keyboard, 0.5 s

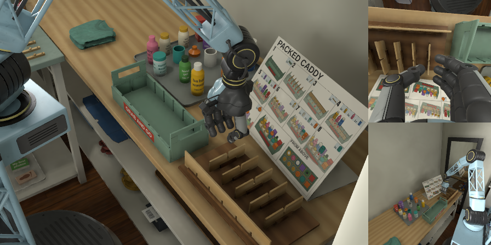R 117 828 893, -3 100 5, -55 -6 83, 20, tips 0 -23 176, 30 20 178, 0 20 178, -30 20 178. Base. Camera 1778, 0 67 75, 100 0 0

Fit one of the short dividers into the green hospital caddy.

> d1 f33
